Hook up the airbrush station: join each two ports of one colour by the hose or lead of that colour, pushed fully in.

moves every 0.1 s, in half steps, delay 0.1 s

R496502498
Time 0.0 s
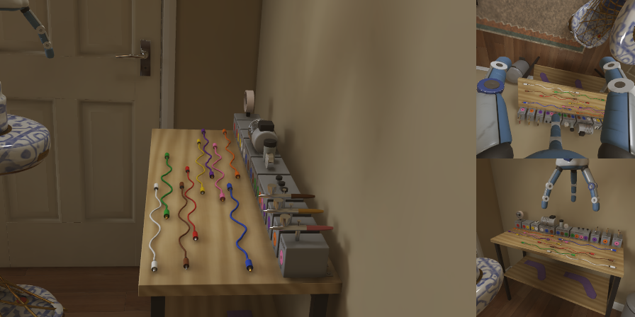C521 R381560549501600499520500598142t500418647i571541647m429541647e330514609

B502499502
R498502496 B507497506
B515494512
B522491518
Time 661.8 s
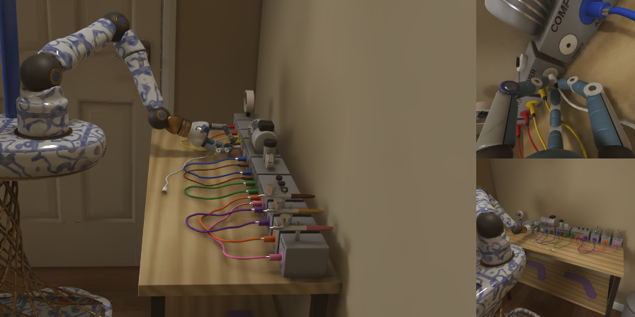C521 R504657695594534511467594496015t500480645i512507644m489506644e403568706

R499500496i510506504m490506505
Ri510506504m489507505
Ri504502501m493505503
Rt500499501m495504501
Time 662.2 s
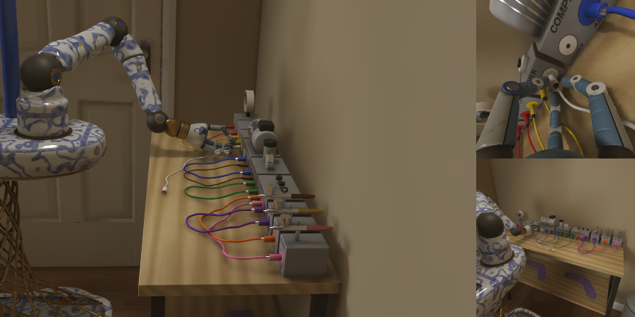C521 R504657694595531510469595497024t500480646i518510647m482510647e402570708

Ri499499500
Rm499502500
Rm500501500
Rt500503500i497499500m503498500
R497504495t500506500i495497500m509495499
R495506495i495497500m511493499
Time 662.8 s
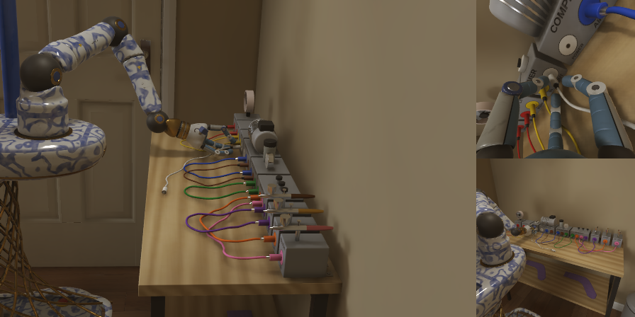C521 R504657695595531510469595497027t500480647i517510647m480512648e402570708

Rt500506500i495497500m506496499
R499502496i497498499m503498499
Rt500511495i486492492m513492492
Rt500517490i478487485m522488486
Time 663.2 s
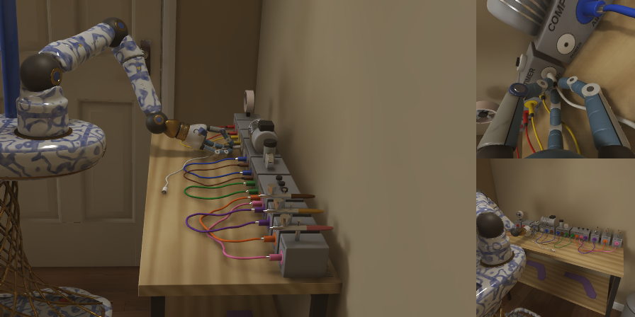C521 R504658694595531510469595497011t500487647i512507647m488507647e402571708

R499498496t500511494i484491491m515492491
R501494496t500506497i489495494m510495495
R503494497t500501499i495498497m504498498
R505494497i495498498
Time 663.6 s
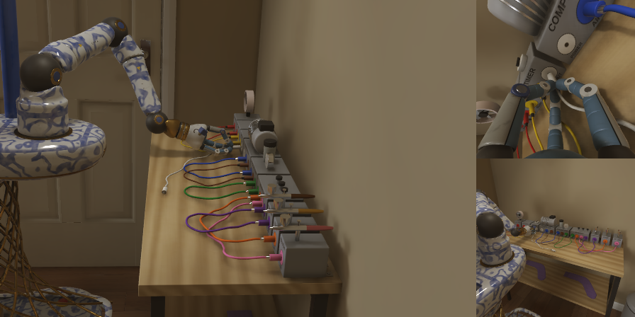C521 R504658695595531510469595497002t500492644i508504645m492504645e402571708

R511496498t500502499i494497497m506498497
R519496498t500504499i492496496m507497497
R525496497t500504498i491496495m508496496
R527496498t500504498i490495494m509495495
